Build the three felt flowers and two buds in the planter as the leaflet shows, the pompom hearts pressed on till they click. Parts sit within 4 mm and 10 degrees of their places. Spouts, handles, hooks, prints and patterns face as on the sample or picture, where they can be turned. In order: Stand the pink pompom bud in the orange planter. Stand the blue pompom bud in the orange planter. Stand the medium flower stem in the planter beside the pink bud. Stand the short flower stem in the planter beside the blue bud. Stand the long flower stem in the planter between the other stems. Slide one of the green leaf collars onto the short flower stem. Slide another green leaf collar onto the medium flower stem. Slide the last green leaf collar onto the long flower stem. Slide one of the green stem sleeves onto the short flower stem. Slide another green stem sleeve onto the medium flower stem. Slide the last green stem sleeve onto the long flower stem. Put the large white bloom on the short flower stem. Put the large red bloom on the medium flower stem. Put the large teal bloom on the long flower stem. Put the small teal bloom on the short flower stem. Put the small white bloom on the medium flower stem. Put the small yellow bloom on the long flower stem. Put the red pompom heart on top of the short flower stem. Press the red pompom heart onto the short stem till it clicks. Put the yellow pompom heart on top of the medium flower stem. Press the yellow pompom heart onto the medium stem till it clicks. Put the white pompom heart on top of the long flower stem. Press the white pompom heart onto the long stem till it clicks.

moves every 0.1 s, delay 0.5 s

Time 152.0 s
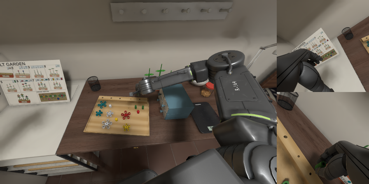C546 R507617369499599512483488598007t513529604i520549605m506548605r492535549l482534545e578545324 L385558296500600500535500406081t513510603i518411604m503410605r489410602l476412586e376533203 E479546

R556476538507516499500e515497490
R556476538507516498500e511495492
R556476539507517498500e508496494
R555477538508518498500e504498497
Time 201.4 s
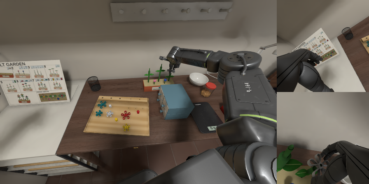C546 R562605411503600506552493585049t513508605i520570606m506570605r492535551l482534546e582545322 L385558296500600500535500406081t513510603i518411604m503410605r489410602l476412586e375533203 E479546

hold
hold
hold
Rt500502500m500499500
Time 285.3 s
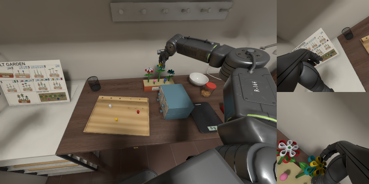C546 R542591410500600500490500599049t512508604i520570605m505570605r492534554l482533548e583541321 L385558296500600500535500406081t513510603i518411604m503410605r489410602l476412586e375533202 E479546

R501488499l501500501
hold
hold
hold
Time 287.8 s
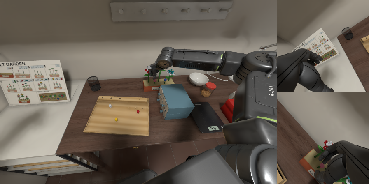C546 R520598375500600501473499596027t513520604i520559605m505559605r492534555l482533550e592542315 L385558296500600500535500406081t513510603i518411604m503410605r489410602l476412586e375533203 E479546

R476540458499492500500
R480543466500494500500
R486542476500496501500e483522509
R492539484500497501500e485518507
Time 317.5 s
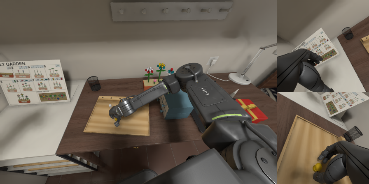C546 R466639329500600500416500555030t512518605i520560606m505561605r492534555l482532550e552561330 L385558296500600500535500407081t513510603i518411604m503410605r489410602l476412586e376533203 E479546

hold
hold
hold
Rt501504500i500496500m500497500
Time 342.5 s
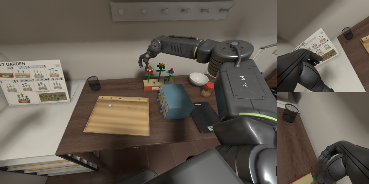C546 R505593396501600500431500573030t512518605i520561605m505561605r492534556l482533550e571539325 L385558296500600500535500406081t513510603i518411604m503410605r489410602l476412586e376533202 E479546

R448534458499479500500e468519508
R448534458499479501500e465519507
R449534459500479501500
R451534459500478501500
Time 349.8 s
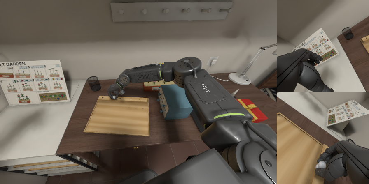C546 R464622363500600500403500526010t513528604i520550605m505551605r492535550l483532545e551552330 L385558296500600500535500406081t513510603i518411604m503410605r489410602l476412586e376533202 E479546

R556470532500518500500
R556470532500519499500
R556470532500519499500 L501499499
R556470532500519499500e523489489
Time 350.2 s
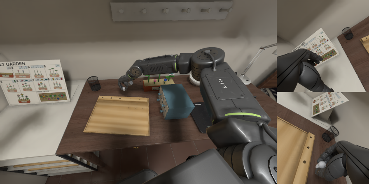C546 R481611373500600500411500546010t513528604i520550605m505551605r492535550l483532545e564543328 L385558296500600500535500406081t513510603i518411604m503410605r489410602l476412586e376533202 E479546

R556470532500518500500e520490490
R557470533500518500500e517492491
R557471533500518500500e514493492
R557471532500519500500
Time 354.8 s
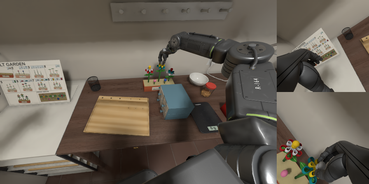C546 R542588410500600500466500594021t513522605i520556605m505556606r492535551l483532546e582537321 L385558296500600500535500406081t513510603i518411604m503410605r489410602l476412586e375533202 E479546

hold
Rl500500501
hold
R500495499l500501501
R500489499
R500483499
R500481498
R501484498
hold
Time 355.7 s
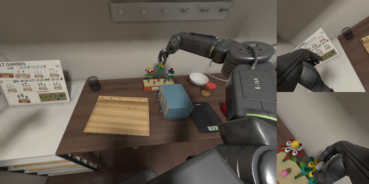C546 R542588410500600500466500594026t513520604i520558605m505558606r492534555l482532550e582537321 L385558296500600500535500406081t513510603i518411604m503410605r489410602l476412586e375533202 E479546

R501495499
hold
hold
hold
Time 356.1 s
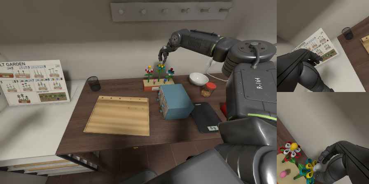C546 R541583410500600500466500594026t513520604i520558605m505558606r492534555l482533550e582535320 L385558296500600500535500406081t513510603i518411604m503410605r489410602l476412586e375533202 E479546

Rt500505500i500495500m500494500
hold
R501500499t500505500i500495500m500494500
Rt500504500i500495500m500494500
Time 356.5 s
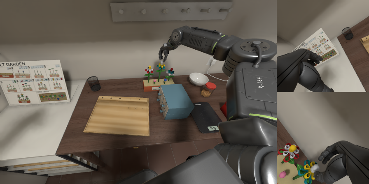C546 R542582410500600500466500594026t513520604i520558605m505558606r492534555l482533550e582535320 L385558296500600500535500406081t513510603i518411604m503410605r489410602l476412586e375533202 E479546

Rt500504500i500495500m500495500
Rt500504500i500495500
Rt500501500i500499500m500498499
Rt501508498i499496499m500495498l500500499
Rt500502500i500499500m500499500l500499500
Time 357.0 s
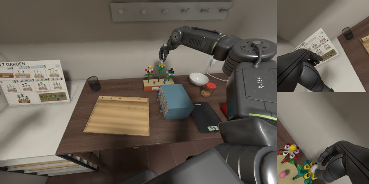C546 R542582410500600500466500594012t513526605i520552605m505550606r492534555l482533550e582535320 L385558296500600500535500406081t513510603i518411604m503410605r489410602l476412586e375533202 E479546

R500500499t500505498i499497499m500498499l500500499
Rt499499501i500501500m500502501l500500501
R501501499
R501501499
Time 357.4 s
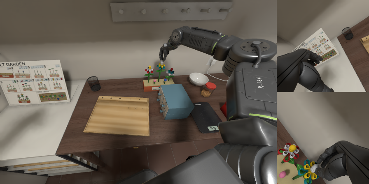C546 R542582410500600500466500594005t513530604i520548605m505547605r492534555l482533550e582535320 L385558296500600500535500406081t513510603i518411604m503410605r489410602l476412586e375533202 E479546

R501502499m500501500
R501502499
R501503499
R501504498
R501505498
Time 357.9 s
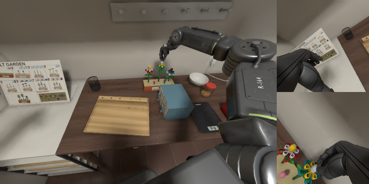C546 R542582410500600500466500594003t513532604i519547605m505547605r492534555l482533550e582535320 L385558296500600500535500406081t513510603i518411604m503410605r489410602l476412586e375533202 E479546

R501505498
R500506499
R500507499
R500508500
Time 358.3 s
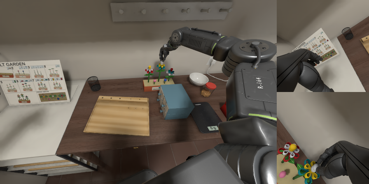C546 R542583410500600500466500594004t512531605i519548605m505548605r492534555l482533550e582536320 L385558296500600500535500406081t513510603i518411604m503410605r489410602l476412586e375533202 E479546

R501509500i501500501
R501509500m500499500
R501510499
hold
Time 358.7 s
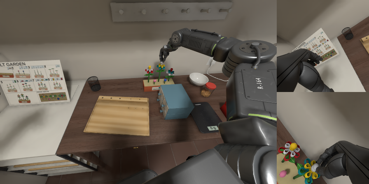C546 R544584408500600500465500594005t512531605i520548605m505548605r492534555l482533550e585537319 L388558293500600500536500407081t513510603i518411604m503410605r489410602l476412586e379533200 E479546

R502510500
Rt501501499m500498499
hold
hold
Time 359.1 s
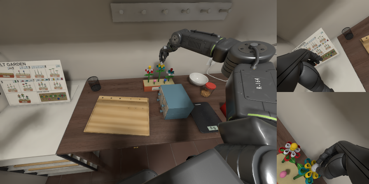C546 R544585409500600501465499594005t512531605i520548606m505549606r492534555l482533550e585537320 L388558293500600500536500407081t513510603i518411604m503410605r489410602l476412586e379533201 E479546

R502507500i499500499
R502504500t501500500i499498499
R502501500t501506499i499496499m500496499l500500499
R502499500t501507498r500500498l500500498
R502497499
R501495499r500500498l501500498
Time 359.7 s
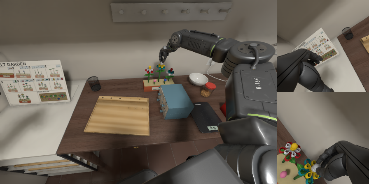C546 R544585409500600501465499594005t512530604i520547605m505548605r492534555l482533550e585537320 L388558294500600500536500407081t513510603i518411604m503410605r489410602l476412586e379533201 E479546

R501493499r500500498
R500491499i499496499l500501498
Rt501503499i500499499m500499499r499500498
R500495498t500496502i500504501m500503501r499500503l500500502
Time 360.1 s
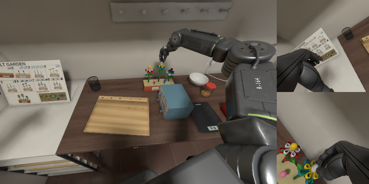C546 R544584409500600500465500594004t512530604i520546605m506547605r492534554l482533549e585537319 L388558294500600500536500407081t513510603i518411604m503410605r489410602l476412586e379533200 E479546

Rr500501503l500500502
Ri500503501
Rr500500502l500500501
hold
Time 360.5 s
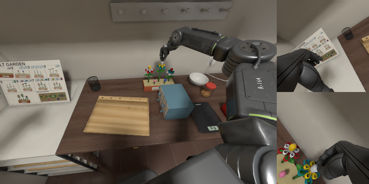C546 R542582410500600500466500594000t513535602i519544604m505544604r492534551l482534547e582536320 L385558296500600500535500407081t513510603i518411604m503410605r489410602l476412586e375533202 E479546

hold
hold
hold
hold
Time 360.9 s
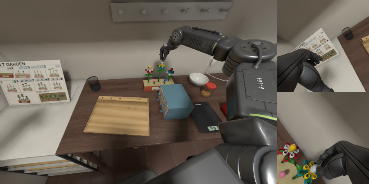C546 R542582410500600500466500594004t513531604i520547606m505547605r492534555l482533549e582536320 L385558296500600500535500406081t513510603i518411604m503410605r489410602l476412586e375533202 E479546

hold
hold
hold
R501491497t500495500i500506500m500506500e499495499
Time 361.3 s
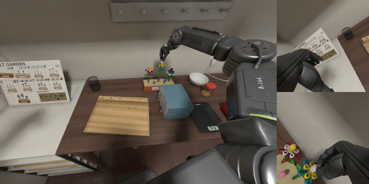C546 R542582410500600500466500594004t513531604i520547606m505547605r492534556l482533549e582536320 L385558296500600500535500406081t513510603i518411604m503410605r489410602l476412586e375533202 E479546

R503481493t500489500i500511500m500511500e503490495
R507472481t500484500i500516500m500516500e515486488
R511469469t500482500i500517500m500517500e527486479
R515469459t500481500i500518500m500518500
R517473455
R516481457
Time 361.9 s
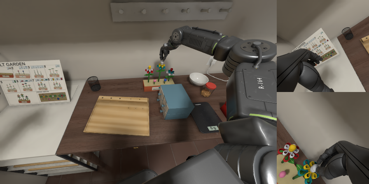C546 R542581410500600500466500594009t513529604i520550605m505550605r492534556l482533549e582534320 L385558296500600500535500406081t513510603i518411604m503410605r489410602l476412586e375533202 E479546

R513489463
R509498475
R505504485
R502505493
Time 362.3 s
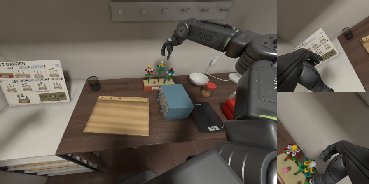C546 R545571400500600500466500594051t513508605i520572606m506571605r492534556l482533549e593530312 L385558295500600500535500406081t513510603i518411604m503410605r489410602l476412586e376533202 E479546

hold
R501501498
R501500498
hold
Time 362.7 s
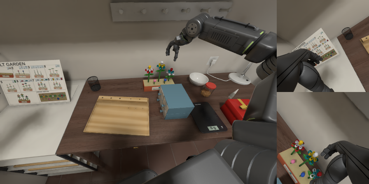C546 R552568388500600500465500594060t513503604i520575606m506575605r492534556l482533549e603533305 L388558293500600500536500407081t513510603i518411604m503410605r489410602l476412586e379533200 E479546

hold
hold
hold
hold
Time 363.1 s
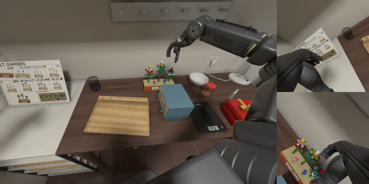C546 R550569389500600500466500594060t513503604i520575606m506575605r492534556l482533549e601533306 L385558296500600500535500406081t513510603i518411604m503410605r489410602l476412586e375533203 E479546

hold
hold
hold
hold
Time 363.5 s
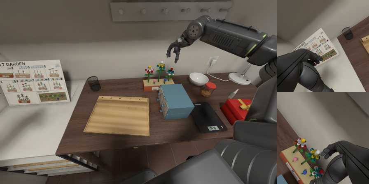C546 R550569389500600500466500594060t513503604i520575606m506575605r492534556l482533549e601533306 L385558296500600500535500406081t513510603i518411604m503410605r489410602l476412586e375533203 E479546

hold
hold
hold
hold
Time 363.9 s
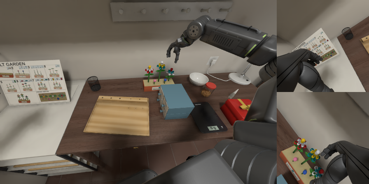C546 R550569389500600500466500594060t513503604i520575606m506575605r492534556l482533549e601533306 L385558296500600500535500406081t513510603i518411604m503410605r489410602l476412586e375533203 E479546

done
